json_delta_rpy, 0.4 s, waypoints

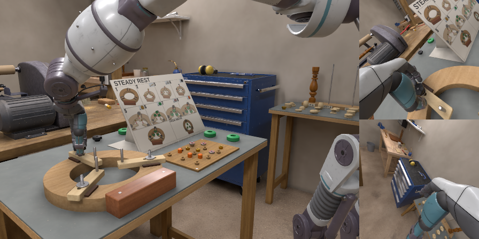R 598 53 574, 0 0 -100, 100 0 0, 119, tips 21 -14 152, 30 130 154, 6 130 155. L -34 935 79, -1 -1 -100, -96 -29 2, 50, tips 21 -23 153, 34 -94 155, 9 -93 155. Base. Camera -887 663 373, 97 -5 -24, -5 -100 0

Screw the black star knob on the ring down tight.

{"right": {"position": {"x": 0.7, "y": 0.4, "z": -0.6}}, "left": {"position": {"x": 1.7, "y": 1.1, "z": 1.0}, "rotation": {"roll": 0.7, "pitch": -0.8, "yaw": 38.3}, "thumb": {"thumb_x": -0.1, "thumb_y": 0.3, "thumb_z": 0.0}, "index": {"index_x": -0.4, "index_y": -0.7, "index_z": 0.0}, "middle": {"middle_x": -0.1, "middle_y": 0.1, "middle_z": -0.1}}, "base": {"forward": 0.0, "left": -0.1, "turn_left": 0.0}}
